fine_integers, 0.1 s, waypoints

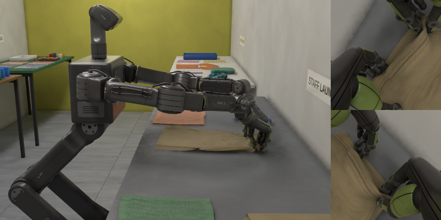R 666 -71 28, 1 16 -99, 93 37 7, 1, tips 15 35 124, 20 51 126, 6 53 127, -13 49 122, -28 48 109. L 672 51 22, -12 3 -99, -86 50 12, 66, tips 15 -6 124, 21 -87 125, 4 -87 125, -12 -87 122, -27 -89 109. Base. Camera 435 -1586 539, -9 97 -24, 100 9 -1
66647,-7096,2790,-17099,-25304,-2107,149,1502,3522,12449,2033,5061,12567,594,5281,12672,-1255,4909,12226,-2760,4843,10920,67186,5117,2169,15222,-26396,-1395,6551,1498,-647,12401,2133,-8711,12531,432,-8687,12500,-1242,-8675,12178,-2726,-8947,10911,0,0,0

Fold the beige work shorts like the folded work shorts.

66660,-7072,2766,-17138,-25317,-2105,0,1887,6915,10880,1922,3073,11709,487,4113,12011,-1216,4706,12133,-2750,4840,10920,67184,5761,2068,15293,-26315,-1452,6506,1505,-657,12404,2078,-8737,12532,393,-8679,12566,-1240,-8694,12179,-2714,-8948,10923,14,-15,5
